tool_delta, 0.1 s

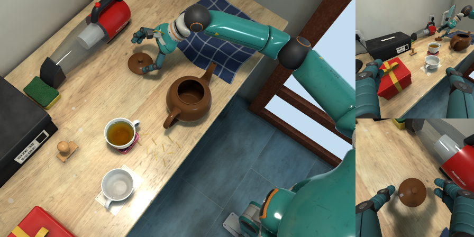R -50 851 564, -66 75 -2, -29 -23 93, 81, tips 0 -50 145, 12 48 147, -12 49 147. L -135 708 -56, -29 39 87, 96 11 27, 126, tips 0 75 145, 12 -74 147, -12 -74 147. Camera 922, 7 92 38, 100 -8 0

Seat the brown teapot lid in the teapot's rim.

R493498514500500500484t500507500i500488500m500488500 L500500500
